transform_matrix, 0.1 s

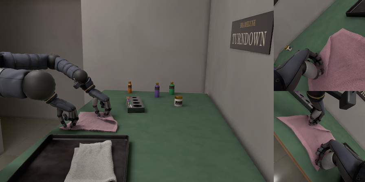R 435 -1 17, 4 1 -100, 100 2 4, 11, tips 14 34 124, 24 61 125, 6 60 125, -10 40 66, -22 39 60. L 594 110 20, 4 -1 -100, -94 33 -4, 13, tips 15 -32 125, 24 -60 125, 6 -59 125, -10 -41 66, -21 -39 60. Base. Camera 532 -1087 404, 19 96 -21, 98 -20 1
right matrix: -0.017 0.999 0.041 0.435 1.000 0.016 0.008 -0.001 0.007 0.041 -0.999 0.017; gripper: 0.011; thumb: 0.014 0.034 0.124; index: 0.024 0.061 0.125; middle: 0.006 0.060 0.125; ring: -0.010 0.040 0.066; little: -0.022 0.039 0.060
left matrix: -0.335 -0.941 0.038 0.594 -0.942 0.335 -0.013 0.110 -0.001 -0.040 -0.999 0.020; gripper: 0.013; thumb: 0.015 -0.032 0.125; index: 0.024 -0.060 0.125; middle: 0.006 -0.059 0.125; ring: -0.010 -0.041 0.066; little: -0.021 -0.039 0.060
base: 0.000 0.000 0.000

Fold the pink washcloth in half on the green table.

right matrix: -0.016 0.999 0.039 0.436 1.000 0.016 0.006 -0.001 0.005 0.039 -0.999 0.015; gripper: 0.013; thumb: 0.016 0.032 0.125; index: 0.024 0.061 0.126; ring: -0.010 0.040 0.065; little: -0.021 0.039 0.059
left matrix: -0.334 -0.942 0.040 0.619 -0.943 0.334 -0.013 0.116 -0.001 -0.042 -0.999 0.019; gripper: 0.012; thumb: 0.014 -0.033 0.124; middle: 0.005 -0.060 0.125; ring: -0.010 -0.040 0.066; little: -0.021 -0.039 0.059
